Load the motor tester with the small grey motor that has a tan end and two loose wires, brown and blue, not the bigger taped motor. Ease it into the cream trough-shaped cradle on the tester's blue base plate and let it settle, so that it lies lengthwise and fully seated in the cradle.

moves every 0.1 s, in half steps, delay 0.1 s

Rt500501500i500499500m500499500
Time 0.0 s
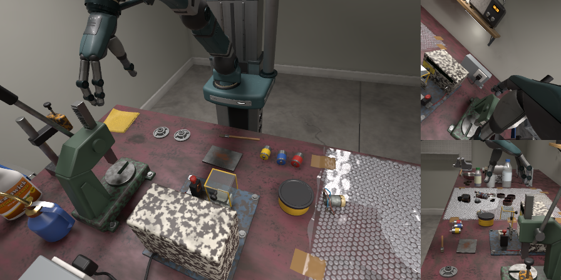C544 R441561363500600500459500409096t515488623i521606624m504606625e480557459

R514506496498498499500t500512501i500488501m500488500
R537518489497496498500t500511501i500486501
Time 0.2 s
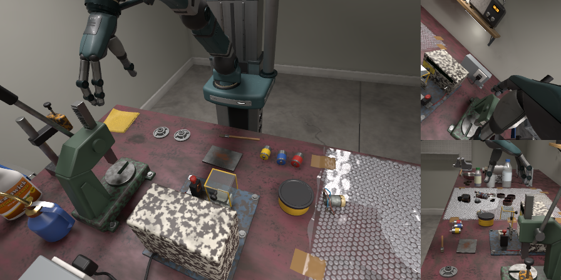C544 R441562363500600500459500409096t515492624i521601625m504603625e481556460

R561528483495494497500t500514501i500487500m500488500
R579538477493494496500t500513500i500488500m500488500
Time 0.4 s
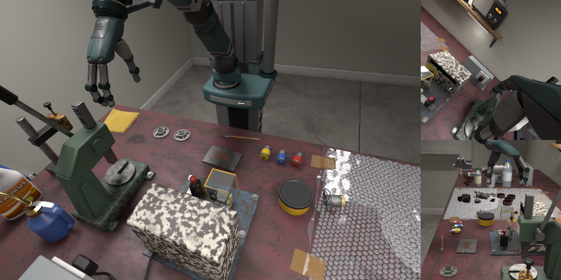C544 R448565361501600498461499408078t515500624i521591625m504594625e485553464

R591544472491492495500t500512500i500488500m500488500
R596544471491492495500t500512500i500488500m500488500
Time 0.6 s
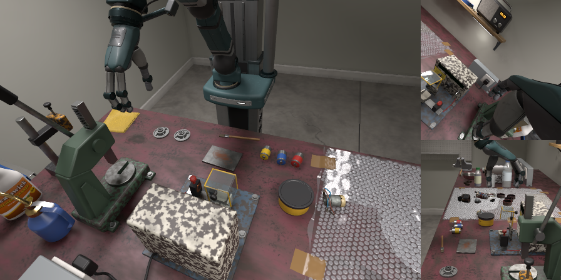C544 R457569358502600495464497407062t515509624i521584625m504586625e489550467

R596544471492492493500t500510500i500495500m500489500
R596546471492492493500t500503500i500495500m500495500
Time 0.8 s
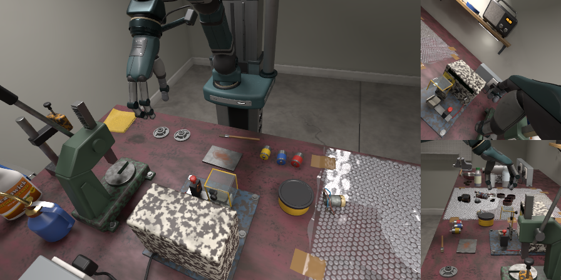C544 R467574355505600493466495406049t515515625i521578625m504579625e492548470

R596546471492492493500t500502500m500496500
R598544472492492493500t500502500
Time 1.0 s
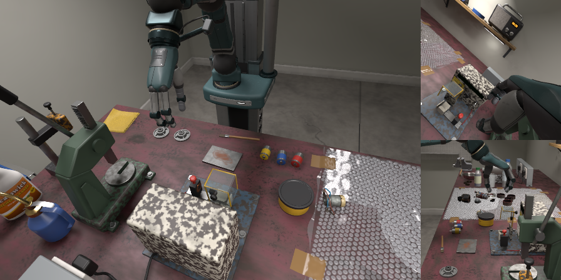C544 R477579352507599490469493405046t515516625i521576625m504577625e495548471

R596544471492492493500t501515497i500491498m500494498
R596546471493492491500t500506499i500495499m500497499
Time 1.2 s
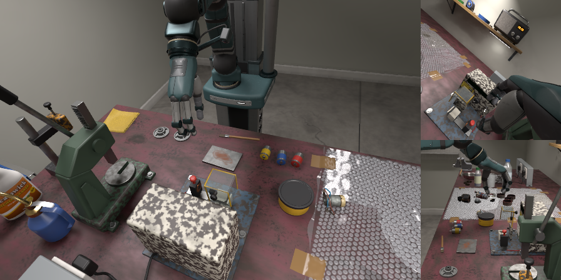C544 R486584348510599488472491404039t515520624i521573625m504574625e497548471

R597548469493492491500t500498500i500502500m500501500
R596546471493492491500
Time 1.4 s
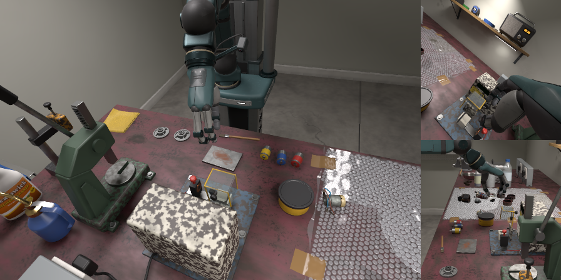C544 R497589345513598486474490404034t515523623i521571624m504573624e500548469

R596544471493492491500i500504501
R598546472493492491500
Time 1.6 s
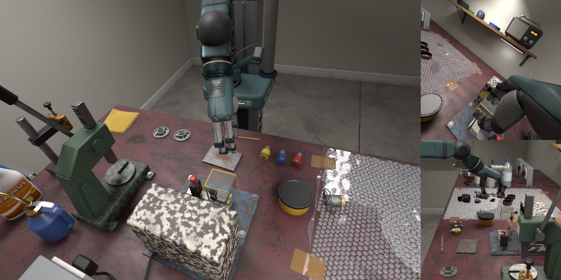C544 R507593342517597484477488403041t515519624i521575625m504575625e502549467

R596546471493492491500
R596546471494492490500
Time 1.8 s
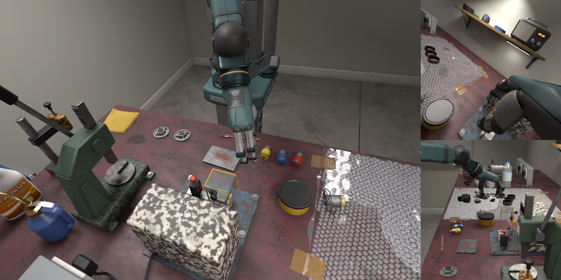C544 R517598338520596483479487403042t515519624i521575625m504575625e504550465

R596546471494494490500
R596546471494494490500
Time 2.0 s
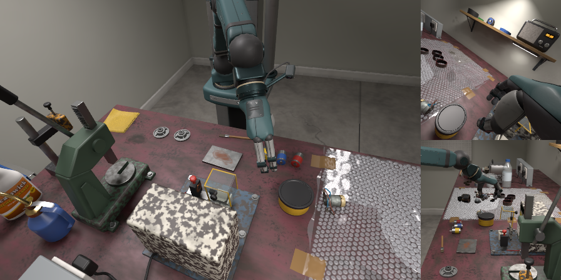C544 R527603335524595481481486403042t515518624i521575625m504575625e507553461

R595546473494494490500
R595546473494494490500
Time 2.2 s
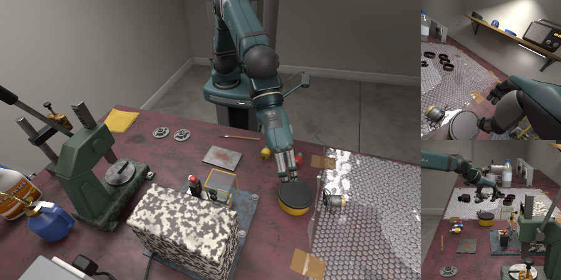C544 R537608332528594480483485403042t515518624i521575625m504575625e510555458

R593544472494494490500
R593546472497494489500
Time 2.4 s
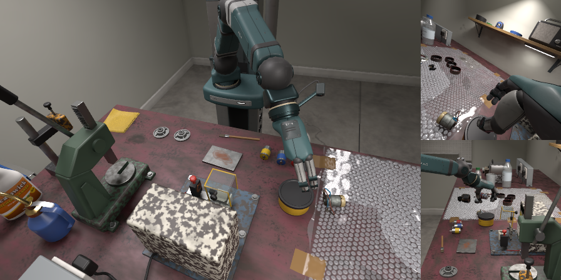C544 R547613329531593479485484403042t515518624i521575625m504575625e513559454

R584540475496496491500
R568532480496496491500
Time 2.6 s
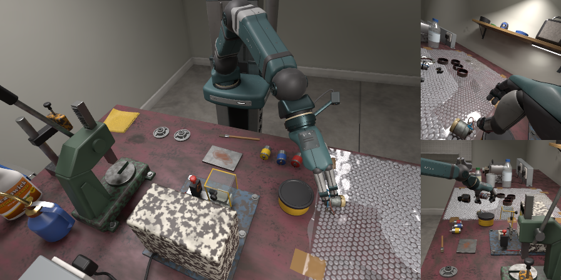C544 R556618326535592479486483402042t515518624i521575625m504575625e517563450

R544520489
R519508495
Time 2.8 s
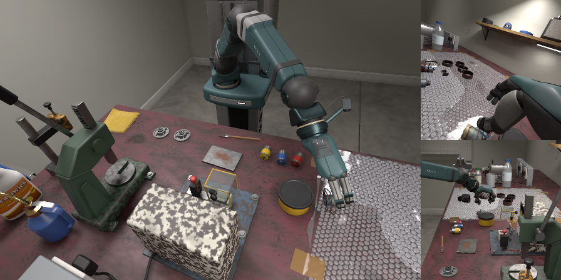C544 R561620324537591479486483402042t515518624i521575625m504575625e519565448

hold
hold
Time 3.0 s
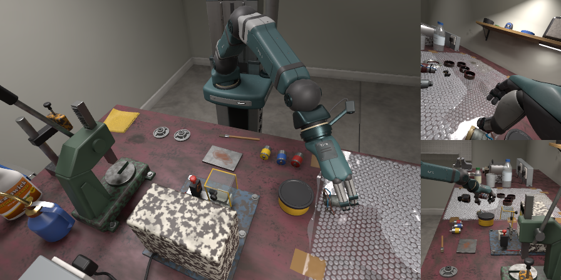C544 R562620324537590479486483402042t515518624i521575625m504575625e519565447

R501504503t500501500i500499500m500499500
R505516515
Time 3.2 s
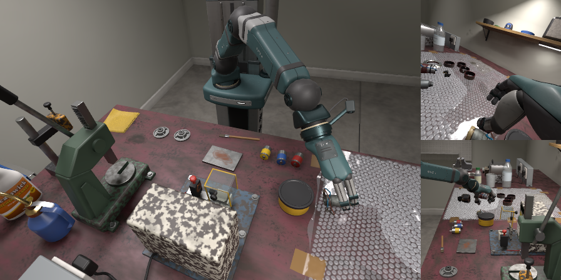C544 R562621324537590479486483402042t515519624i521575625m504575625e519565448

R509530524500498500500
R510540527500498500500
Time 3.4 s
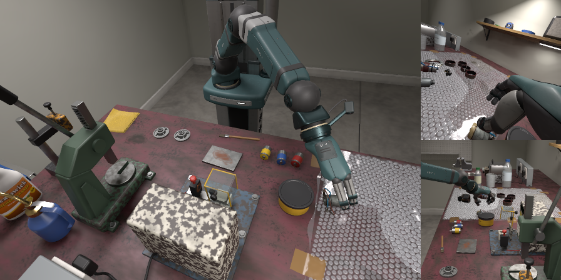C544 R563623327538590479487483402040t515519624i521574625m504574625e519564449

R508546521
R505544512
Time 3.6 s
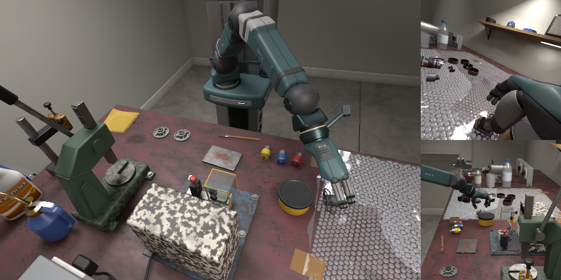C544 R564628329538590479488483402040t515519624i521574625m504574625e519564450

R501540505500500500500
R502536501
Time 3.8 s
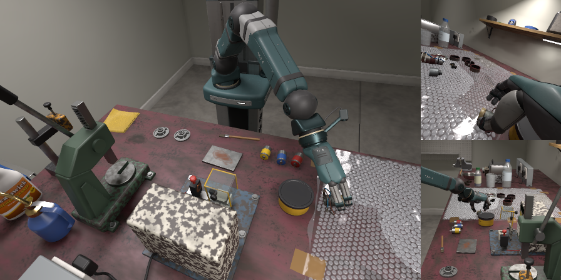C544 R564633329538590479488483402040t515519624i521574625m504574625e520564449

R502530501
R500516500
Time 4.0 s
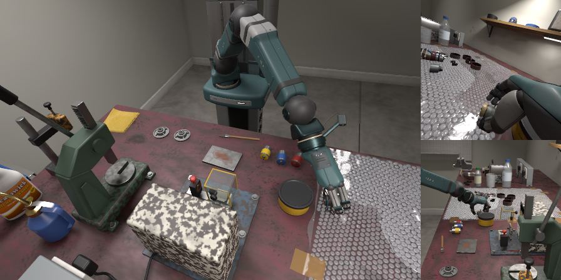C544 R564636330538590479488483402040t515519624i521574625m504574625e520565448

hold
R500500500
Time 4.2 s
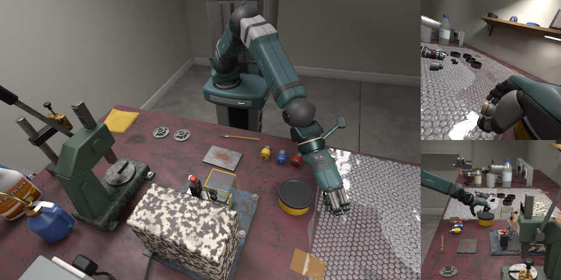C544 R564637330538590479488483402040t515519624i521574625m504574625e520565448

hold
Rt500504500i500496500m500496500
R498500499502502497500t500503500i500497500m500499500
R497500498506506494500t500507499i500495499m500498500
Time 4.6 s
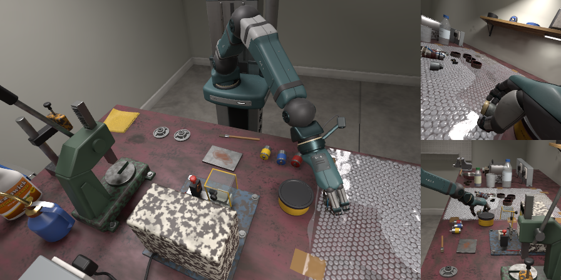C544 R564637330539590480487483402035t515522624i521571625m504572625e520565448

R494500499510510492500t500507499i500495499m500498500
R494500499514514488500t500501500i500499500
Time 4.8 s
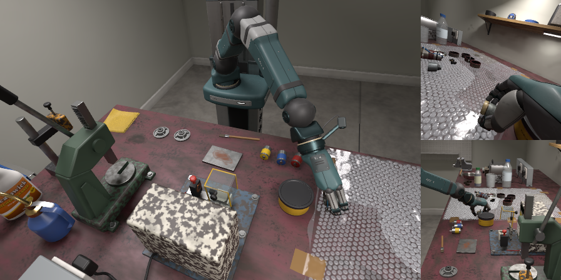C544 R564637329541589481483487402030t515526623i521569625m504572625e520566448

R494500499517516487500t500500501i500499500m500499500
R494500499517516487500t500502500i500498500
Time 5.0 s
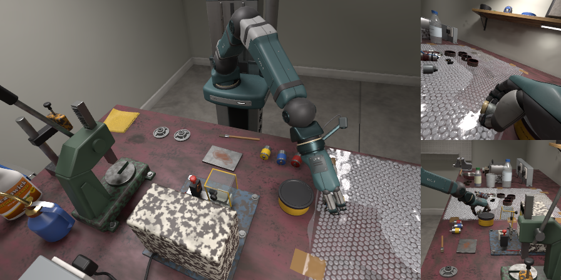C544 R563636329544588484477494403030t515525624i521569625m504571625e520566447

R493502500516516489500t500502500i500498500m500499500
R493502500512514491500i500498500
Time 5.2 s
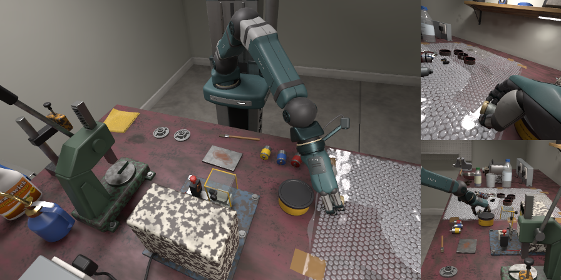C544 R563637329547587486471501404029t515526624i521568625m504571625e520567446

R494500499508508495500t500502500i500498500
Rm500499500
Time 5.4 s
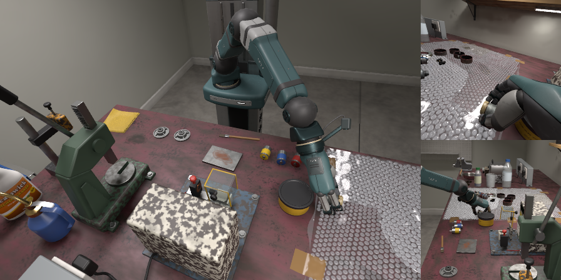C544 R562636329548587487468504405029t515525624i521568625m505570625e520567446

hold
hold
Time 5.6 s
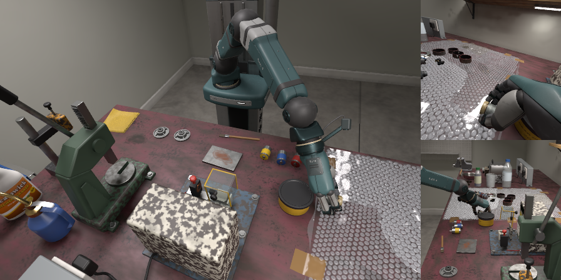C544 R562637329548587487468504405028t515525624i521567625m505569625e520567446

Rt500503499
Rt501508498i500495499m500498500
Rt501514496i500491497m500496499
Rt501516496i499489497m500495499
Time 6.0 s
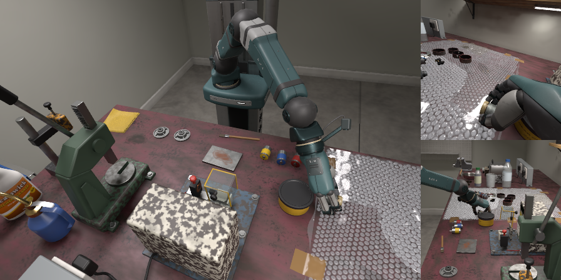C544 R562637329548587487468504405027t515527624i521567625m505569625e520567446

R502498501t501512497i499491498
R499478502t502513497
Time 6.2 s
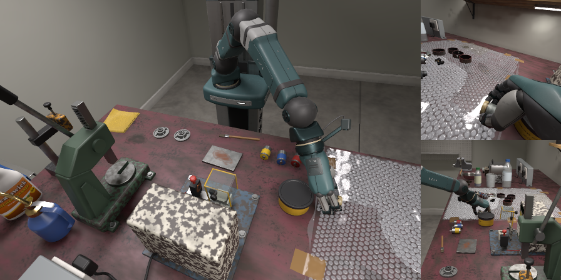C544 R562637329548587487468504405025t515528624i521567625m505567624e520567446

R496456502t502512497m499498500
R482440508496502500500t502513497i500490498
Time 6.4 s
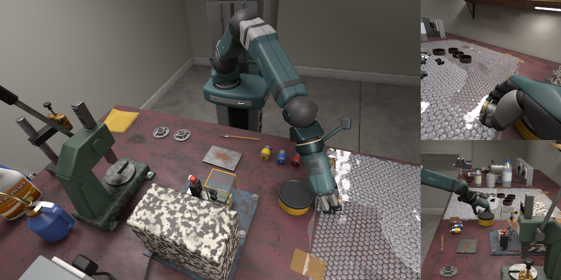C544 R562634329548587488468504405025t515528624i521567625m505567625e519566447

R465436516493502500500i500490497
R447432522489502503500t502514496i500488497m500497499
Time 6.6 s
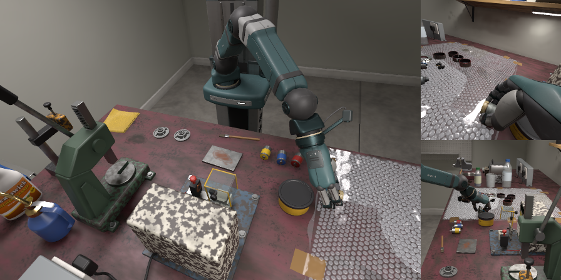C544 R560628330548586486467503406025t515528624i521567625m504568625e517562451

R436434530485500505500t502516495i500487496m500496498
R423444536480500507500t503517495
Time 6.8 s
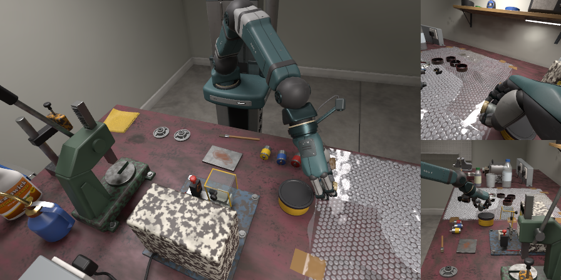C544 R554620333547586481467498406024t515528624i521567625m504567625e514557456

R413452541473500510500i499487496
R405462546470500512500
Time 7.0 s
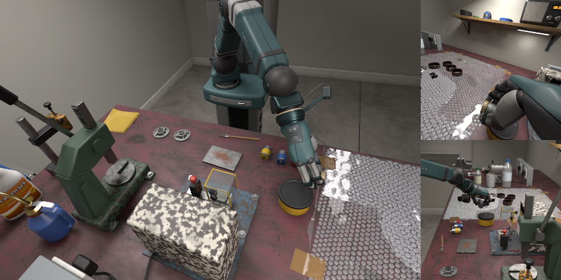C544 R545615337545586474467489406024t515528624i522567625m504567625e510551464

R403472550468502516500
R402478551467502517500
